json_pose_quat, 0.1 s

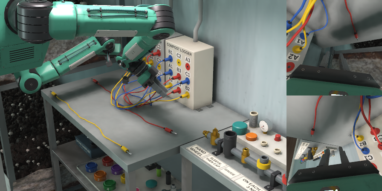R 614 -121 991, 52 -48 -71, 67 74 0, 31. L 615 316 1005, 45 55 -71, -78 63 0, 31. Base. Camera -375 -1595 1800, 47 78 -42, 85 -53 -3
{"right": {"position": [0.614, -0.121, 0.991], "rotation": [0.356, 0.334, 0.862, -0.138], "gripper": 0.031}, "left": {"position": [0.615, 0.316, 1.005], "rotation": [0.346, -0.398, 0.834, 0.165], "gripper": 0.031}, "base": [0.000, 0.000, 0.000]}

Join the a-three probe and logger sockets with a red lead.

{"right": {"position": [0.595, -0.144, 0.982], "rotation": [0.341, 0.396, 0.836, -0.167]}, "left": {"position": [0.594, 0.339, 0.988], "rotation": [0.331, -0.466, 0.797, 0.194]}}
